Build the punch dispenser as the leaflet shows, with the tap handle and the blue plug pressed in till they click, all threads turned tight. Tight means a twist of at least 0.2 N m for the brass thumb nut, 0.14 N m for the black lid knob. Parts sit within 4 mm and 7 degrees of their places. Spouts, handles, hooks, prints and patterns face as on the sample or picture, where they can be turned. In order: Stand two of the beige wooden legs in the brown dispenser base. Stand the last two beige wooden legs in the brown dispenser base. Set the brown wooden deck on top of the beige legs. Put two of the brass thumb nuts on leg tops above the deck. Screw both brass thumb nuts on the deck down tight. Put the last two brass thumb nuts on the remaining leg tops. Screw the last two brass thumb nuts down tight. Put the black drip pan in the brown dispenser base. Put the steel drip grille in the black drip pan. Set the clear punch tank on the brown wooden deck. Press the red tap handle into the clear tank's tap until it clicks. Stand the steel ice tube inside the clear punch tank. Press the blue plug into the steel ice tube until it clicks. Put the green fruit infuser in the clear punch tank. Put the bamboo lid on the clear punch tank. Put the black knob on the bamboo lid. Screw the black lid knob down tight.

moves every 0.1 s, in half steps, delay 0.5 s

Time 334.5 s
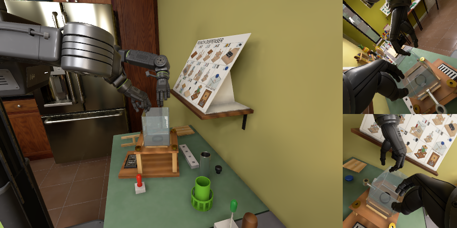C520 R466558424500598521600500503023t513522604i520557605m505557605r492533556l482532550e457498342 L486558444500600500497500600023t513479604i520443606m505443605r491466555l482467550e418500488

Rt500504501i500494500m500494500e500500500 Lt500496500i500505500m500505500
Rt500504500i500494500m500494500 Lt500495500m500505500
Rt500504500i500495500 Lt500495500i500505500m500505500
Rt500506499i500499499m500500499 Lt500499500i500502500m500501500
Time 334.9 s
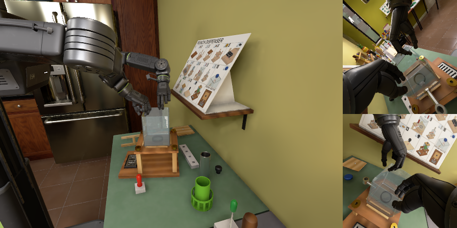C520 R467563425500598521600500502013t513526604i520552605m505551605r492533556l482532550e458495345 L486562444500600500497500600012t513473604i520450605m505448605r491466555l482467550e418502486

Rt500503500i500499499m500499499 Lt500491497i499504498m500503498r500500499l500500499
Rt500508497i498494497m499494497r500500499l500501499 Lt501483492i497508496m499507495r500500497l500500498
Rt501516493i497490496m499489495r500500497l501501498 Lt502478490i497510495m499510494
Rt502522490i497488495m499488494 L498498500l501500498
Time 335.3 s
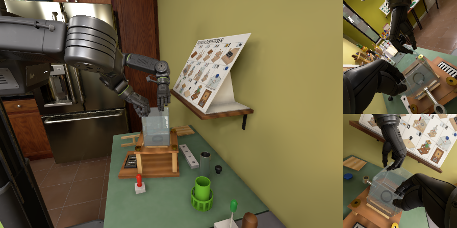C520 R467564425500598521600500502003t513530605i520546606m505545606r492533556l482532550e458495345 L486564444500600500497500600002t513469605i520455605m505454605r491466555l482467550e418503485

Rt503522490l501500498 Li497512495m500510495r500500498l501499498
Rm499491495r500500498l500500498 Lr500500498
Ri496491496r500500498 Lr500500498l500500498
Rt502522490i495490495r500500498l500500498
